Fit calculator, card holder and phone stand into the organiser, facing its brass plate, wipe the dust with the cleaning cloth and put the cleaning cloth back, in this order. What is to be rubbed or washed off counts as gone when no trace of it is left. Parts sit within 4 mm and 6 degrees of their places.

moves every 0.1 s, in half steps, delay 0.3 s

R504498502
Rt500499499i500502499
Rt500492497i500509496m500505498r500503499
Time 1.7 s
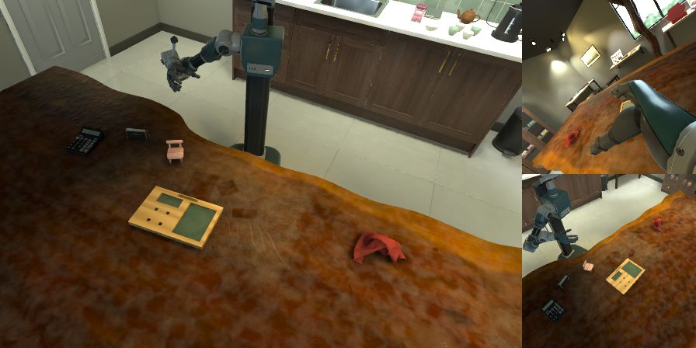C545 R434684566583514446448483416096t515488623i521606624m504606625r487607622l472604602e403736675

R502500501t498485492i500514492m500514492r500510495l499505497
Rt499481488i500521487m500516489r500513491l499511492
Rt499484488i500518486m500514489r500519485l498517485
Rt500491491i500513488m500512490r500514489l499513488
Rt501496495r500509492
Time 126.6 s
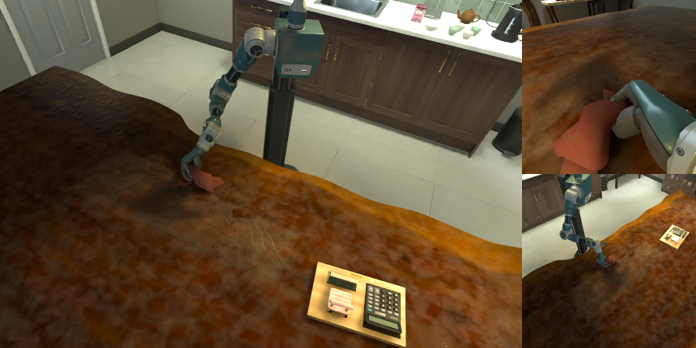C545 R435764501508579439401500488001t496538621i524548625m509559628r490543556l478542551e465731616

R396504555500532500500
R396504555499530502500
R396504553499528502500t526542478
R396504553501528503500
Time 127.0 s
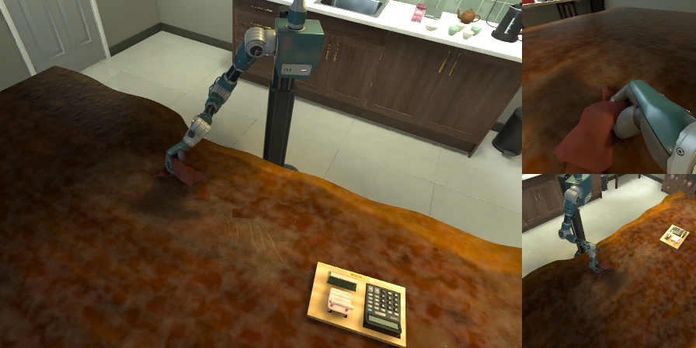C545 R414764512495579439400501508000t494539620i524547625m509559628r490543556l478542551e464730619

R394504554501528503500
R394504554501528503500
R396504555500526500500t527541479
R396504553500526500500
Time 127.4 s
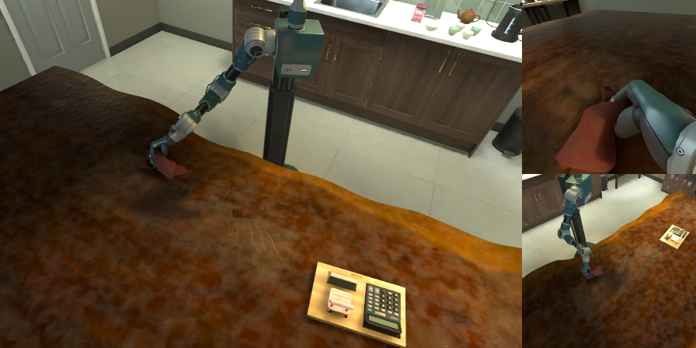C545 R393764522484579441403500526000t493540619i524546624m509559628r490543556l478542551e462729619

R396504553499524502500
R396504553499524502500
R396502555501522503500
R396502555501522503500
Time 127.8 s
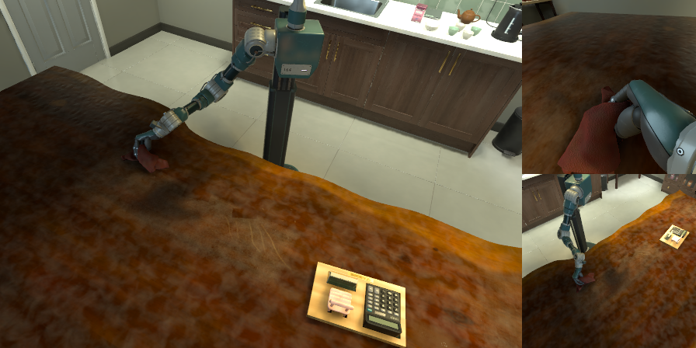C545 R372764532475579444409500541000t491542618i523546624m509559628r490543556l478542551e457726616

R396504555499520502500
R402502551500520500500
R411502549502518501500
R431502540501514503500t529538481i492481489
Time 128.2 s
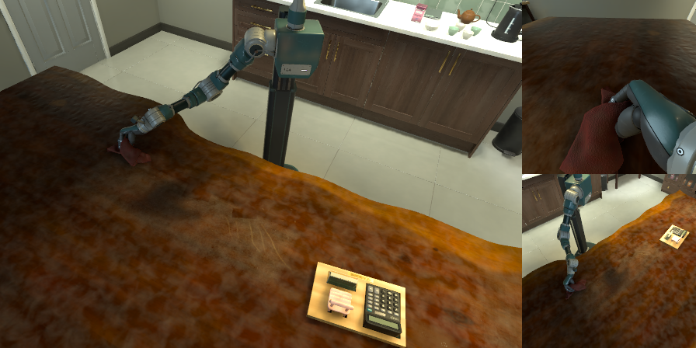C545 R351763543467579448415500553000t491543617i523545624m509559628r490543556l478542551e450722610

R451502529499510502500
R476502516
R492502508t529538481m495470482
hold
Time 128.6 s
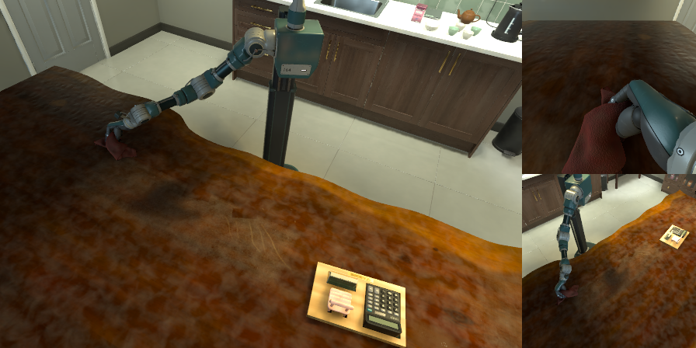C545 R337764550464579451420500560000t490543617i523545624m509559628r490543556l478542551e444717605

hold
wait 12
R495504487499500502500
R486502468501496503500
R492502444501492503500
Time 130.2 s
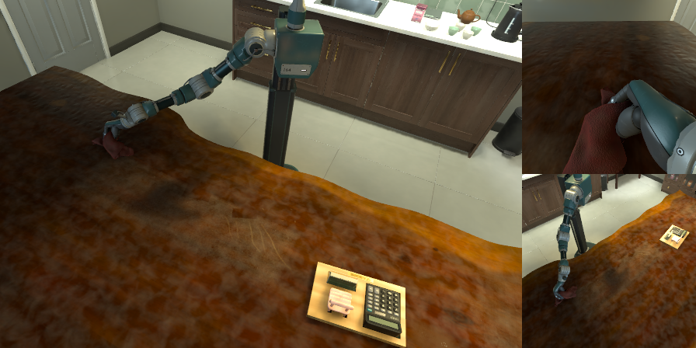C545 R334763551463579451421500561000t489543617i523544624m508558628r490543556l478542551e443715603

R509502430499488502500
R546502428499486502500
R584504436500486500500
R607504444500484500500
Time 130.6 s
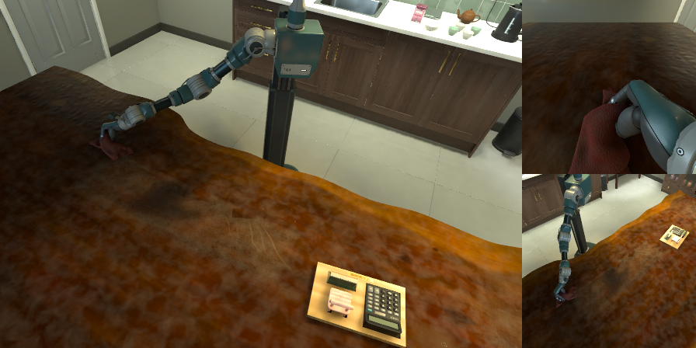C545 R332764544464579450418499558000t489543617i523544624m508559628r490543556l478542551e441712595

R613504446498482499500
R611506445498480499500
R608506447498480499500
R608506447498480499500
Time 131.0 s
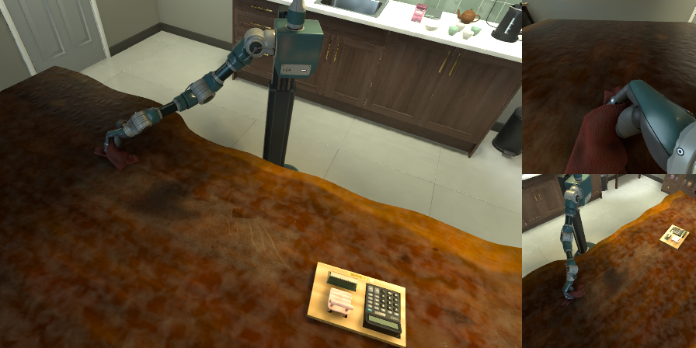C545 R348764531469579447413499549000t490543617i524545624m508559628r490543556l478542551e449721599

R610506447500478500500
R611508445500476500500
R610508447500476500500t528540480
R610506447499476497500
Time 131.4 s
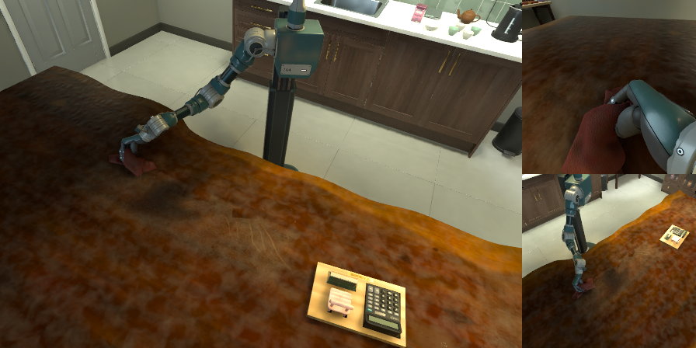C545 R369764520476579443407499537000t491542618i524545624m508559628r490543556l478542551e458728602

R611506445499474497500
R609506445498474499500t528541479
R609506445500472500500
R610506447501472498500
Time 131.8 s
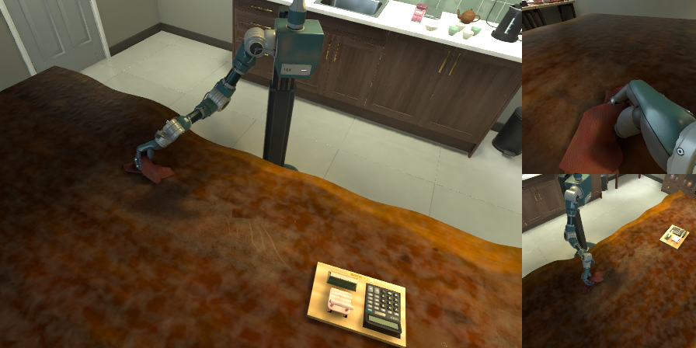C545 R390764509485579440403499523000t492541619i524545624m508559628r490543556l478542551e465732603

R610506447501472498500
R610506447498472499500
R611506445498470499500
R609506445501470498500
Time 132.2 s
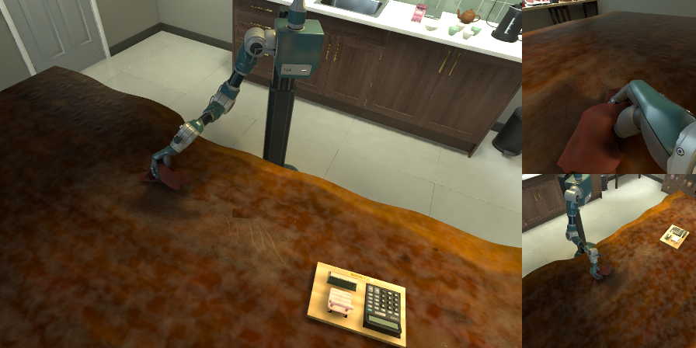C545 R411764498496579439400499505000t493540619i524546624m508559628r490543556l478542551e471735602

R609506445501470498500
R608506447501470498500
R610504447498468499500t526544477
R610504447500468500500
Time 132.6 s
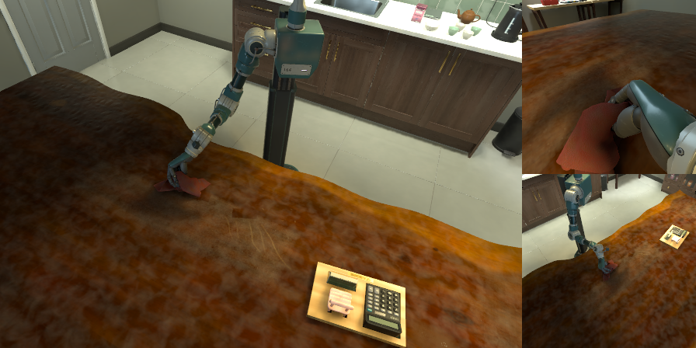C545 R429765489506579439401499489000t494539620i524546624m508559628r490543556l478542551e475737600

R610504447500470500500
R608504447501470498500
R608504447501470498500
R608504447500470500500
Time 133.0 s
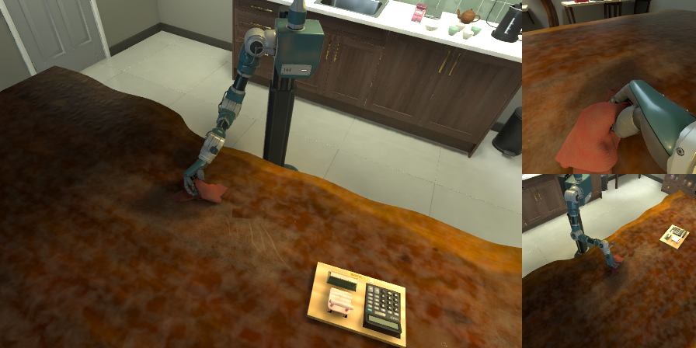C545 R453765476519579442405499468000t495538621i524546624m508559628r490543556l478542551e480738593

R610504447500472500500
R610504447500472500500t524546475
R610504447500472500500
R608504447500472500500
